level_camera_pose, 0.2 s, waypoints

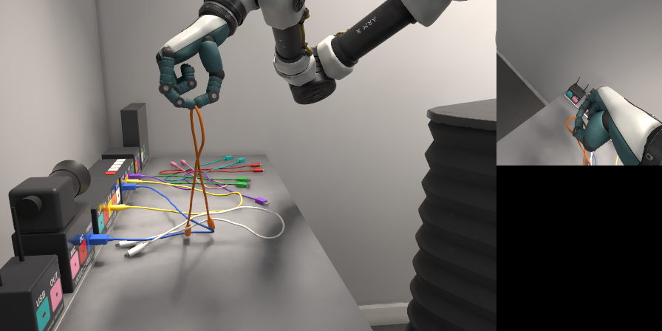R -76 74 556, 10 97 -21, -90 0 -43, 0, tips 17 39 107, 19 51 109, 7 45 62, -10 43 56, -22 42 51. Base. Camera 1132, 0 26 96, 100 0 0
R481519389510597479410500457000t500500500i500500500m500500500r500500500l500500500 B500500500

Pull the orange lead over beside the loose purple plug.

R476503387514597480418500442001t503516489i504482485l501499501
